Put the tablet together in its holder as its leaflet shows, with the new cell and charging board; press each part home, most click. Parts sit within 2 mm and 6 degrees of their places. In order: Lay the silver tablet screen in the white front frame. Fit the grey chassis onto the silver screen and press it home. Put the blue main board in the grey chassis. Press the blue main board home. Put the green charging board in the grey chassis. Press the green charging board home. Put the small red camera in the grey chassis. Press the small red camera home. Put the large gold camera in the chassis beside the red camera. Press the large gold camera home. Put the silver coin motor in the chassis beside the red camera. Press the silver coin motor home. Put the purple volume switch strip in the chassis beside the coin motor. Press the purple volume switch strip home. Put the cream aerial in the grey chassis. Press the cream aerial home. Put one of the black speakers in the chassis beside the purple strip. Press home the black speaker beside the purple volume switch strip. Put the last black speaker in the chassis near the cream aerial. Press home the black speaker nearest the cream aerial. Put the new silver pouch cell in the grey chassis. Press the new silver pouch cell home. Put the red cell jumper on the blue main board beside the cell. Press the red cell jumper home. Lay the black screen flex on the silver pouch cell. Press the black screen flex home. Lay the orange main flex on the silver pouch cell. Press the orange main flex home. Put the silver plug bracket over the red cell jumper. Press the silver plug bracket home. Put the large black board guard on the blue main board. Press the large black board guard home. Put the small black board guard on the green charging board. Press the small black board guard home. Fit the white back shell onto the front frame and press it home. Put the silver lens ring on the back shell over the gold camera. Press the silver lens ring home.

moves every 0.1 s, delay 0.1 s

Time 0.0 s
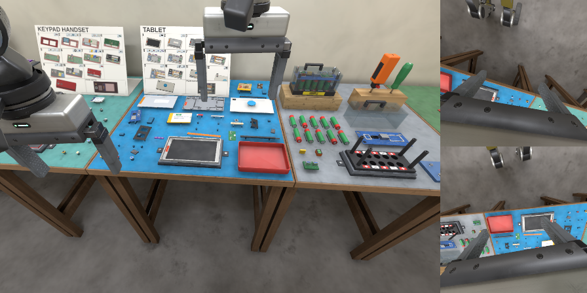C544 R508546326500600500400500494110e574503300 L441565299500600500400500494110e388492255 E497544

hold
B500500506
B500500520
R499500500 B500500538
L499500499 B500500552
B500500557
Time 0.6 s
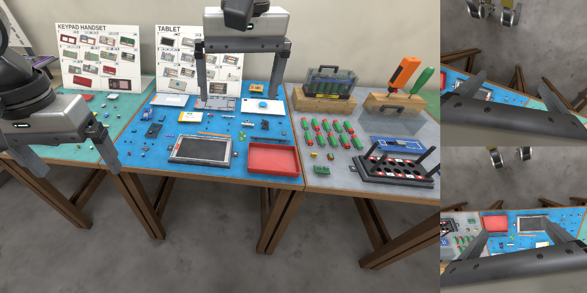C544 R508546326500600500400500494110e574503300 L441565299500600500400500494110e388492254 E497544

R499500500 B500500553
R500500500 L500500500 B500500542
B500500524
B503500507
R502500500 L501500501 B510500499
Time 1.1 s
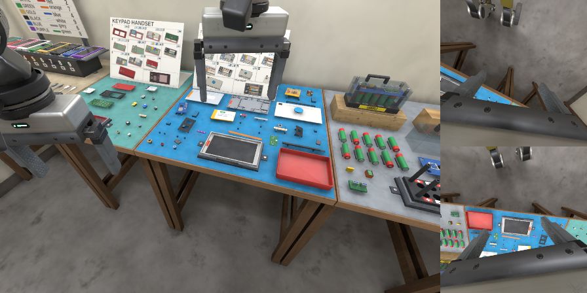C544 R508546326500600500400500494110e574503301 L441565299500600500400500494110e388492255 E497544

B522500499
B534500500
L500501502 B544500500
B552500500
B558500500
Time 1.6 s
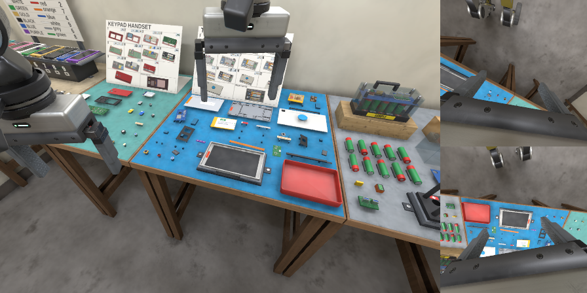C544 R508546326500600501400500494110e574503301 L441565299500600500400500494110e388492255 E497544

B563500501
B566500501
B566500500
B564500500
B561500500
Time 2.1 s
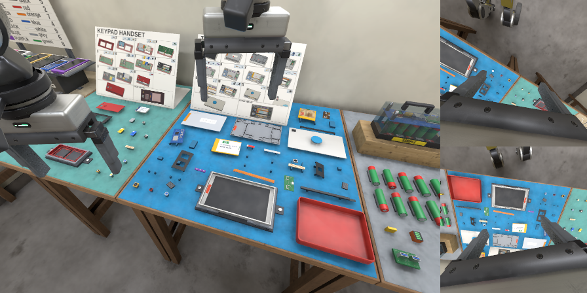C545 R508546326500600500400500494110e574503300 L441565299500600500400500494110e388492254 E497544

B555500501
B547500500
B538500500
B528500500
B516500500
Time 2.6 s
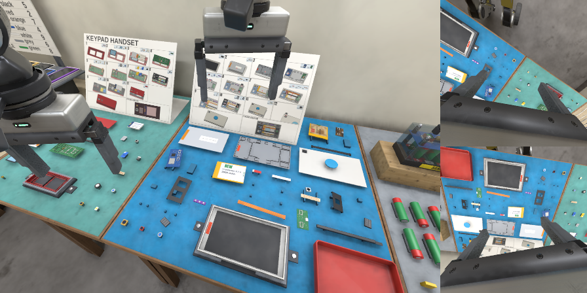C545 R508546326500600500400500494110e574503300 L441565299500600500400500494110e388492254 E497544

B505500498
B500500488
B499500472
L501500501 B500500456
R502501501 B500500443
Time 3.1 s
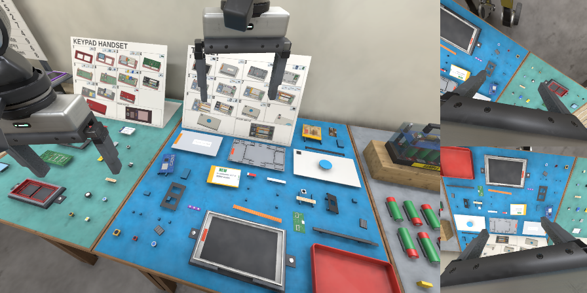C544 R508546326500600500400500494110e575503300 L441565299500600500400500494110e388492255 E497544

R502500500 B501500436
L501500500 B501500433
B500500437
B500500445
B500500458
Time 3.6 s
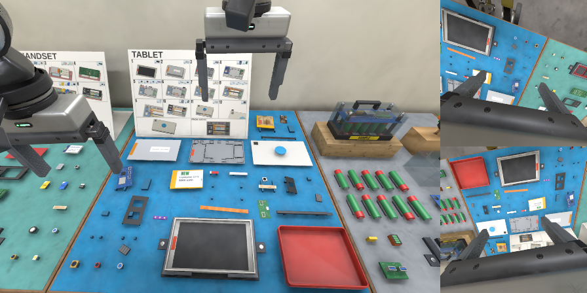C544 R509546326500600500400500494110e575503300 L442565299500600500400500494110e388492255 E497544

L499500500 B500500474
R499500500
R498500499 L498500499
hold
hold
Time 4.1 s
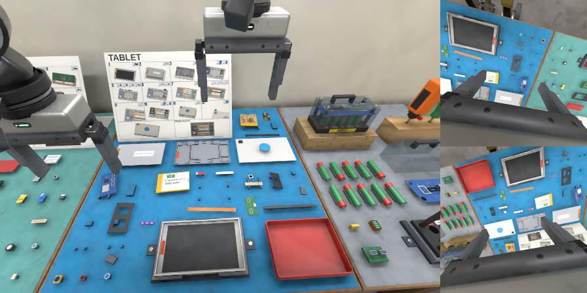C544 R508546326500600500400500494110e575503300 L441565299500600500400500494110e388492255 E497544

hold
L500500500
L499500500
L496499500500499501500
L493498501501498501500
L490498501501498501500e498498492
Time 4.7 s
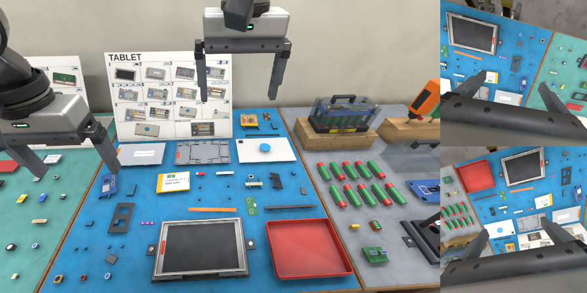C544 R508546326500600500400500494110e574503300 L440565299499600500400499493110e387492253 E497544

L487498500501497502500e498496490
L484497500502496502500e497497488
L481496500502495502500e495498485
L479496499502495502500e495499484
L477496498502494503500e495499482
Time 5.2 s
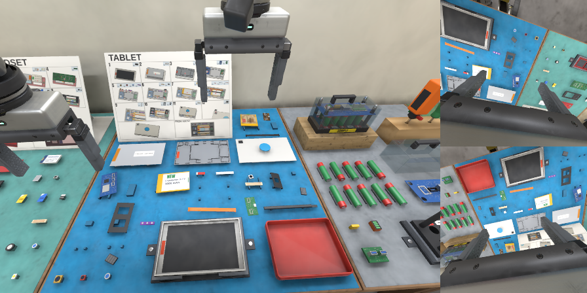C544 R508546326500600500400500494110e574503300 L432564299496600503401497486110e385491246 E497544

L475496497502494503500e495500480
L474496496502493502500e494501479
L474496495502493501500e493503478
L474497493502493501500e493505477
L474499491501493501500e493507476
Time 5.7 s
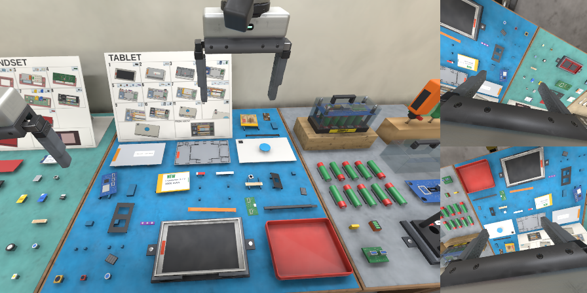C544 R508546326500600500400500494110e575503300 L418562297493600506404495474110e381493234 E497544

L475500490501493500500e494509477
L477502490501493499500e493511477
L479504490501493498500e493513478
L481505489501494498500
L485507489500496498500
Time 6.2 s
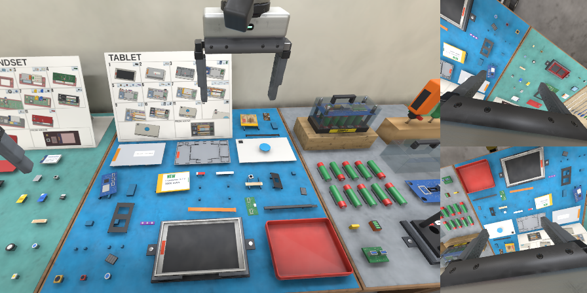C544 R508546326500600500400500494110e575503300 L406562292494600508408498461110e377500222 E497544

L488509490500497497500e493520485
L491511491500497496500e493523487
L495513492500498496500e493524489
L498513494499500496500e493525493
L501513496499501496500e494524496
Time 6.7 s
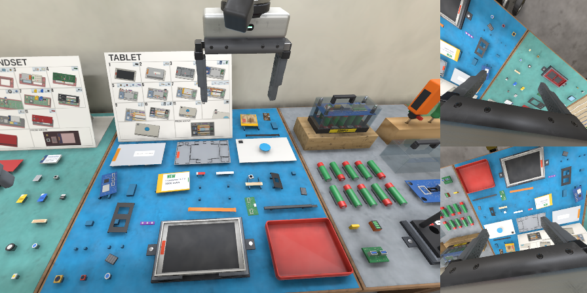C544 R508546326500600500400500494110e575503300 L401568287501600508410504457110e374512215 E497544

L503514497499502496500e495523498
L506513498499503496500e495522500
L508512500499504497500e495521503
L509512501499505497500e496520506
L510511502499506498500e497517509
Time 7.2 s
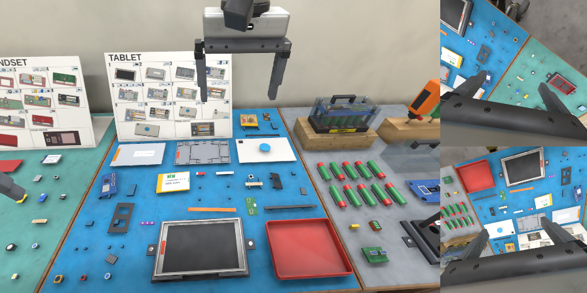C544 R508546326500600500400500494110e574503300 L404575286508599506408510462110e372523216 E497544

L510509503499507499500e497514511
L510508503499507500500e497512512
L509507504499507500500e497510513
L509506504499507501500e498507512
L508504504500507501500e499505512
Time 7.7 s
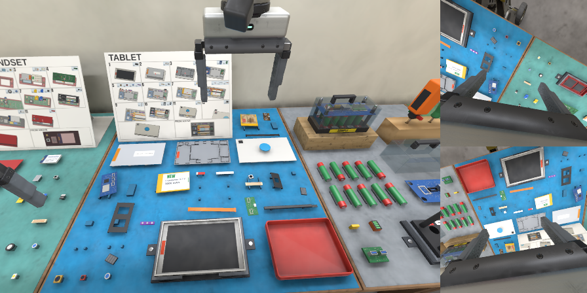C544 R508546326500600500400500494110e574503300 L409580288510599503404511474110e371529223 E497544

L508503504500507502500e500504512
L506503504499506502500
L505502503499505503500
L503501503500505503500
L503501503500505503500
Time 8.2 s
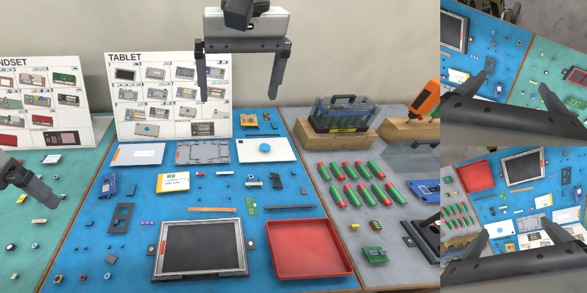C544 R508546326500600500400500494110e574503300 L412581290506600501401506485110e370531229 E497544

L502501502500504503500e500500507
L502500502500504502500e500499507
Re500499499 L501500501499503502500e500494505
L500500501500502502500
L500499502500502502500
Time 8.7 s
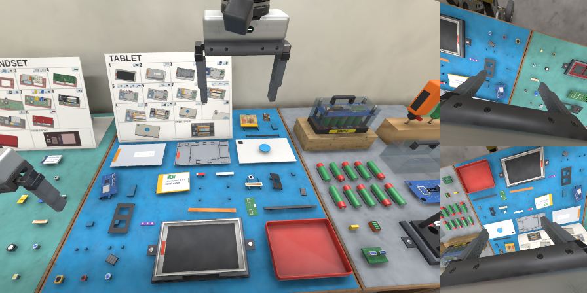C544 R508546326500600500400500494110e575503300 L413582291502600500400502492110e371531232 E497544

hold
hold
hold
hold
E502511
E507532
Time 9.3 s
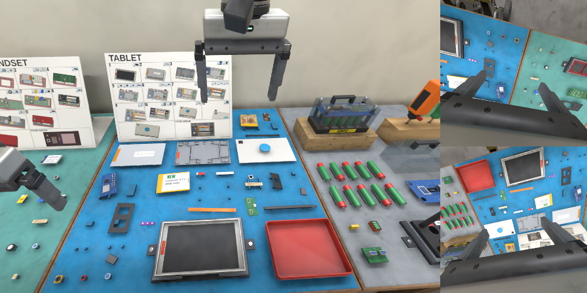C545 R508546326500600500400500494110e575503300 L413582291500600500400500494110e371530233 E497545

E512551
E513555
E509539
hold
hold
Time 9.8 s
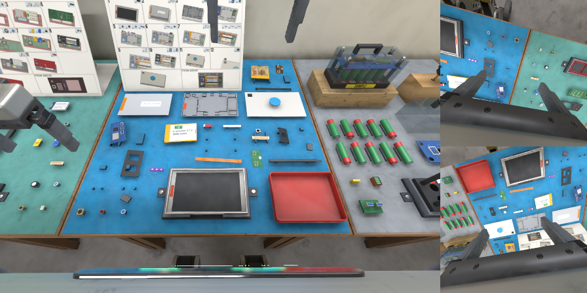C558 R513541329500600500400500499110e578498299 L417577299500600500400500499110e371525242 E500558

hold
hold
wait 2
R508506495
R518513489
R529521483
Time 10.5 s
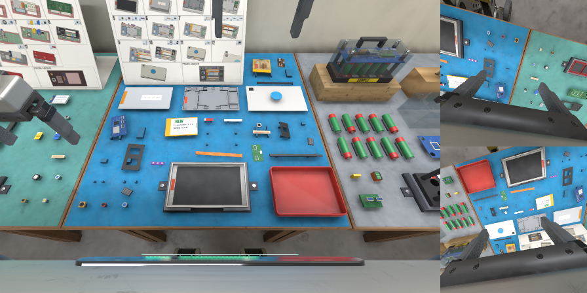C558 R517544326500600500400500499110e583500298 L417577299500600500400500499110e371525243 E500558

R537526479
R541529476
R542530475
R542531475e541517472
R542531475e539517468
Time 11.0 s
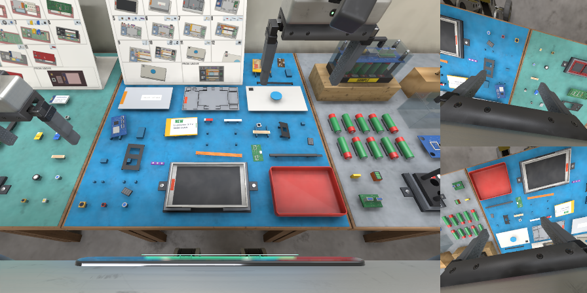C558 R538560314500600501400500499110e605509287 L417577299500600500400500499110e371525243 E500558

R542530475e537519464
R541529476e533520462
R536525479e526517464
R529521482
R520515487
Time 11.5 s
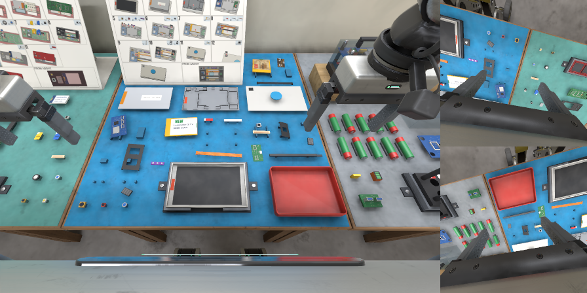C558 R559574302500600501400500499110e622518268 L417577299500600500400500499110e371525243 E500558

R513510492
R507505497
R503502499
hold
hold
hold
